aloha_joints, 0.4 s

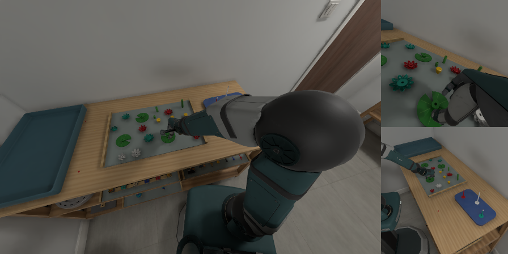R joints -42 8 134 -3 32, 393 337 44, -10 34 -94, 96 28 0, 23, tips 15 21 124, 15 73 125, 6 44 75. Torso joints 492. Camera 14 181 615, 60 6 -80, 10 -99 0
[-0.726, 0.133, 2.332, -0.050, 0.560, 0.24, 0.015, 0.021, 0.124, 0.015, 0.073, 0.125, 0.006, 0.044, 0.075, 0.492]

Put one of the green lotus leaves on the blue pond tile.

[-0.738, 0.186, 2.336, -0.107, 0.563, 0.12, 0.015, 0.030, 0.123, 0.015, 0.065, 0.124, 0.006, 0.043, 0.075, 0.492]
